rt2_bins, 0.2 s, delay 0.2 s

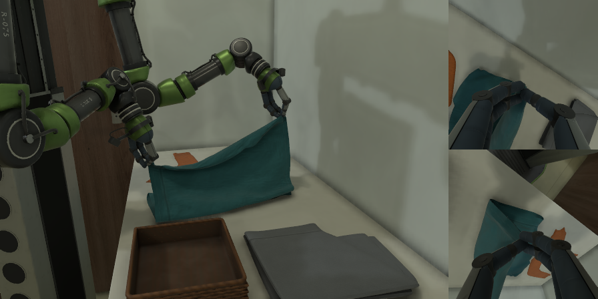R 179 98 167, 2 35 -94, -83 53 19, 0, tips 0 -2 140, 12 3 143, -12 5 144. L 566 322 268, 38 11 -92, 67 -72 19, 0, tips 0 4 141, 12 -8 144, -12 -8 144. Base. Camera 523 -778 469, -13 95 -28, 99 13 -3

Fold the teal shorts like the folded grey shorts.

0 123 138 122 125 126 137 255 128 128 128 128 128 128 128 128 128 120 145 118 124 130 127 255 128 128 128 128 128 128 128 128 128 128 128 128
